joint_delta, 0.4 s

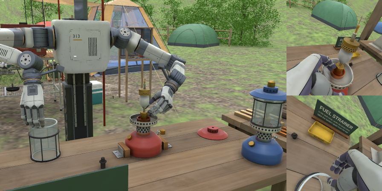R joints 94 61 -107 112 -118 62 -111, 536 -271 164, -16 7 -98, 97 -15 -17, 17, tips 15 31 124, 21 63 125, 4 63 126, -12 63 121, -28 66 109. L joints 40 57 -52 100 100 -35 23, 554 162 167, -14 -77 -62, -98 18 -1, 66, tips 15 -6 124, 22 -86 125, 7 -87 125, -10 -40 66, -22 -39 60. Torso joints 699. Base. Camera 1548 -341 524, -87 42 -26, 43 90 2

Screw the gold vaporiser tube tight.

R500505500502500498497499t500500500i500500500m500500500r500500500l500500500 L528454474494439498558501t500501500i502500501m500500500r500500500l500500500
